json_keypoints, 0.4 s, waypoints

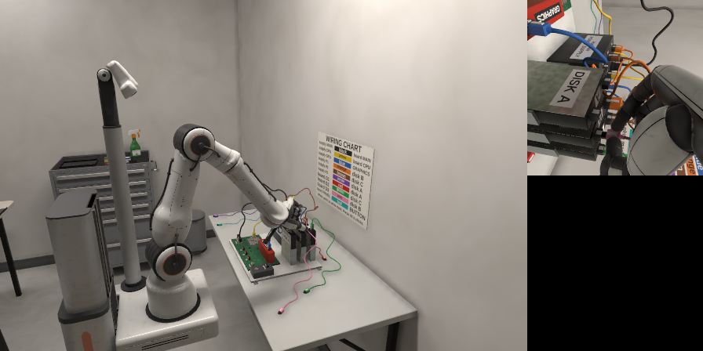R 642 238 185, 82 7 -56, -1 99 11, 1, tips 24 50 154, 26 79 157, 9 64 88, -14 62 79, -31 60 72. Base. Camera 32 -931 814, 33 90 -29, 94 -34 -1
{"arm": {"points": [542.9, 230.5, 252.5, 641.8, 228.2, 183.7, 641.7, 248.6, 185.9], "thumb": [23.6, 49.8, 154.4], "index": [25.9, 79.2, 157.4], "middle": [9.3, 64.1, 88.1], "ring": [-14.3, 61.7, 78.7], "little": [-31.3, 59.5, 71.8]}, "base": [0.0, 0.0, 0.000]}

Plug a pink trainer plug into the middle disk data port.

{"arm": {"points": [543.0, 230.3, 250.9, 641.8, 228.1, 182.1, 641.7, 248.0, 184.3], "thumb": [26.5, 66.4, 146.8], "index": [29.3, 62.7, 147.8], "middle": [9.3, 64.1, 89.1], "ring": [-14.6, 61.7, 78.3], "little": [-31.4, 60.2, 71.2]}, "base": [-0.1, -0.2, 0.000]}
